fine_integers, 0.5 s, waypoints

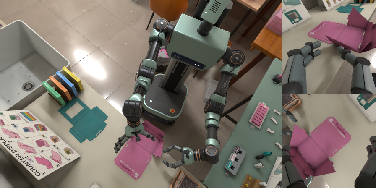R 763 -90 134, 43 33 -84, 64 -77 3, 126, tips 0 -98 129, 12 97 132, -12 97 132. L 729 87 54, 36 -83 -42, -93 -33 -15, 40, tips 0 29 146, 12 -28 147, -12 -28 147. Base. Camera 950 -99 1039, -46 -8 -89, -39 91 12
76282,-8974,13395,-26924,-9846,-7951,12610,0,-9784,12946,1152,9705,13194,-1151,9703,13195,72908,8745,5437,18027,-14130,12853,3985,0,2922,14566,1152,-2773,14652,-1151,-2773,14652,0,0,0

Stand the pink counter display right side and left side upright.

73293,-9474,10832,-28585,-1630,-4974,12610,0,-9775,12957,1152,9780,13134,-1151,9779,13134,72908,8740,5437,18025,-14131,12854,4009,0,2926,14561,1151,-2804,14659,-1152,-2804,14659,-4,7,2
